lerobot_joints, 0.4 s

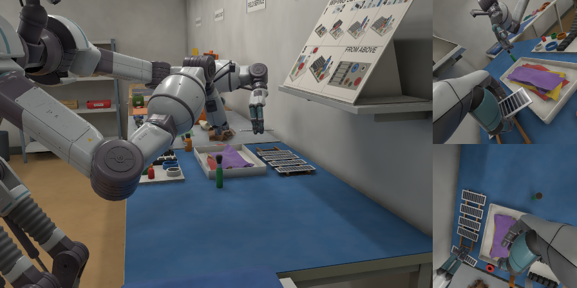R joints 82 9 -56 105 58 -88 161, 642 277 197, 3 93 -35, 16 -35 -92, 28, tips 21 34 153, 30 82 155, 6 82 154. L joints 86 61 -53 65 117 -85 -89, 752 510 109, 8 -13 -99, -7 99 -13, 48, tips 22 -24 153, 30 -92 154, 6 -93 154. Torso joints 419. Base. Camera 847 -1097 455, -16 96 -25, 99 16 -2
{"right_j1.pos": 81.8, "right_j2.pos": 9.0, "right_j3.pos": -55.7, "right_j4.pos": 105.3, "right_j5.pos": 57.7, "right_j6.pos": -88.0, "right_j7.pos": 161.3, "right_grip.pos": 23, "right_thumb_x.pos": 21.3, "right_thumb_y.pos": 34.0, "right_thumb_z.pos": 153.2, "right_index_x.pos": 30.1, "right_index_y.pos": 82.3, "right_index_z.pos": 154.6, "right_middle_x.pos": 6.0, "right_middle_y.pos": 82.1, "right_middle_z.pos": 154.4, "left_j1.pos": 86.4, "left_j2.pos": 60.8, "left_j3.pos": -53.2, "left_j4.pos": 65.4, "left_j5.pos": 117.4, "left_j6.pos": -84.8, "left_j7.pos": -89.4, "left_grip.pos": 40, "left_thumb_x.pos": 21.6, "left_thumb_y.pos": -24.4, "left_thumb_z.pos": 153.0, "left_index_x.pos": 29.6, "left_index_y.pos": -92.5, "left_index_z.pos": 154.4, "left_middle_x.pos": 5.9, "left_middle_y.pos": -93.0, "left_middle_z.pos": 154.2, "t1.pos": 418.8, "forward.pos": 0.0, "left.pos": 0.0, "turn_left.pos": 0.0}

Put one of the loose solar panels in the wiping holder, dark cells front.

{"right_j1.pos": 82.5, "right_j2.pos": 8.9, "right_j3.pos": -56.4, "right_j4.pos": 104.9, "right_j5.pos": 57.5, "right_j6.pos": -88.3, "right_j7.pos": 159.7, "right_grip.pos": 23, "right_thumb_x.pos": 21.3, "right_thumb_y.pos": 34.1, "right_thumb_z.pos": 153.2, "right_index_x.pos": 30.1, "right_index_y.pos": 82.6, "right_index_z.pos": 154.3, "right_middle_x.pos": 6.0, "right_middle_y.pos": 82.4, "right_middle_z.pos": 154.8, "left_j1.pos": 81.6, "left_j2.pos": 65.6, "left_j3.pos": -49.1, "left_j4.pos": 76.5, "left_j5.pos": 123.3, "left_j6.pos": -77.7, "left_j7.pos": -84.1, "left_grip.pos": 28, "left_thumb_x.pos": 21.7, "left_thumb_y.pos": -29.9, "left_thumb_z.pos": 152.3, "left_index_x.pos": 29.5, "left_index_y.pos": -88.8, "left_index_z.pos": 153.8, "left_middle_x.pos": 6.0, "left_middle_y.pos": -91.3, "left_middle_z.pos": 154.0, "t1.pos": 418.8, "forward.pos": 0.1, "left.pos": 0.2, "turn_left.pos": 0.0}
